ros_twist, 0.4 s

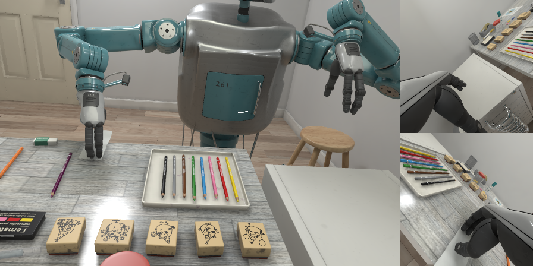R 546 -384 15, 1 0 -100, 99 15 1, 29, tips 14 23 124, 21 67 126, 4 67 126. L 509 200 167, 0 0 -100, -100 0 0, 96, tips 15 12 123, 21 -106 124, 4 -106 125. Camera 1203 -201 380, -90 9 -42, 5 99 9

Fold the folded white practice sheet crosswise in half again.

right_twist: {linear: {x: 0.023, y: 0.010, z: 0.000}, angular: {x: 0.00, y: 0.00, z: 0.00}}
right_gripper: {position: 0.028}
right_thumb: {thumb_x: 0.000, thumb_y: 0.000, thumb_z: 0.000}
right_index: {index_x: 0.000, index_y: 0.000, index_z: 0.000}
right_middle: {middle_x: 0.000, middle_y: 0.000, middle_z: 0.000}
left_twist: {linear: {x: 0.000, y: 0.000, z: 0.000}, angular: {x: 0.00, y: 0.00, z: 0.00}}
left_gripper: {position: 0.096}
left_thumb: {thumb_x: 0.000, thumb_y: 0.000, thumb_z: 0.000}
left_index: {index_x: 0.000, index_y: 0.000, index_z: 0.000}
left_middle: {middle_x: 0.000, middle_y: 0.000, middle_z: 0.000}
